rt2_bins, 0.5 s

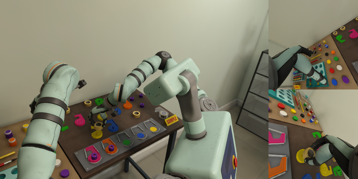R 559 -38 69, 1 0 -100, 97 25 1, 33, tips 13 15 104, 18 60 106, 4 61 105. L 576 204 254, 0 0 -100, -100 0 0, 81, tips 13 10 103, 18 -89 104, 3 -90 105. Base. Camera 88 579 689, 38 -78 -49, -88 -47 6

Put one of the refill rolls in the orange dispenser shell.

0 57 163 126 128 128 128 197 128 128 128 128 128 128 128 128 128 128 128 128 128 128 128 0 128 128 128 128 128 128 128 128 128 128 128 128
